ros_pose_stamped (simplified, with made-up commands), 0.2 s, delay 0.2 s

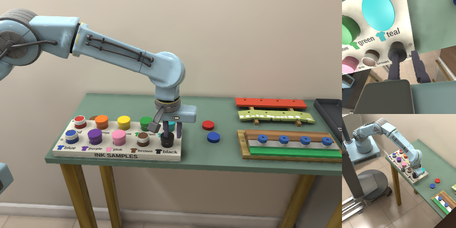R 304 -596 65, 1 -1 -100, 9 -100 1, 25. Base. Camera -274 -748 535, 80 20 -56, 24 -97 0
pose: {position: {x: 0.3037, y: -0.5959, z: 0.0651}, orientation: {x: 0.999, y: 0.047, z: 0.004, w: 0.005}}
gripper: {position: 0.0246}
base: {forward: 0.0000, left: 0.0000, turn_left: 0.000}

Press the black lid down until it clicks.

pose: {position: {x: 0.3103, y: -0.5994, z: 0.0761}, orientation: {x: 1.000, y: 0.026, z: 0.009, w: 0.007}}
gripper: {position: 0.0456}
